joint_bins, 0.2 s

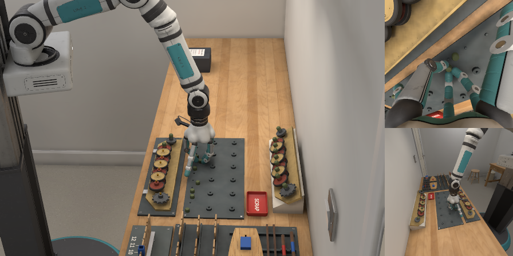R joints 12 65 95 0 21 2, 564 -110 16, 0 0 -100, 97 -25 0, 12, tips 0 -14 147, 112 -36 129, 8 11 147, -8 11 147, -113 -37 129. Torso joints 877. Base. Camera 293 -1779 1173, 12 84 -52, 99 -17 -4

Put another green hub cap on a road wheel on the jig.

128 128 128 128 128 128 0 128 132 125 124 129 131 125 124 125 131 125 126 132 130 132 128 128 128 128
